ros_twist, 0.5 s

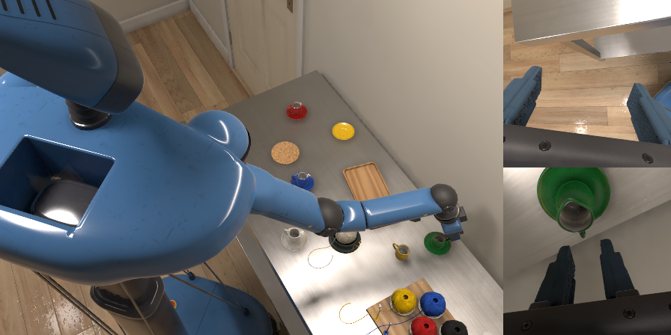R 386 -774 74, 16 -33 -93, 91 42 0, 30. L 431 129 91, 48 -16 -87, -80 -49 -35, 94. Base. Camera -436 -522 1441, 52 24 -82, 33 -94 -6

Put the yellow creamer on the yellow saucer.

right_twist: {linear: {x: -0.063, y: 0.200, z: 0.015}, angular: {x: 0.08, y: 0.02, z: -1.05}}
right_gripper: {position: 0.045}
left_twist: {linear: {x: 0.000, y: 0.000, z: 0.000}, angular: {x: 0.00, y: 0.00, z: 0.00}}
left_gripper: {position: 0.094}
cmd_vel: {linear: {x: 0.000, y: 0.000}, angular: {z: 0.000}}
